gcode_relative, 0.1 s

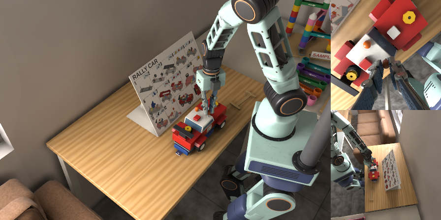R 270 -104 159, -7 9 -99, -80 -60 0, 15. Base. Camera 192 845 1138, 18 -66 -73, -96 -28 1

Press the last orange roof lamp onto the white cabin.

G91 G1 X-0.2 Y0.6 Z-4.1 A0.0 B0.0 C0.0 S0.0
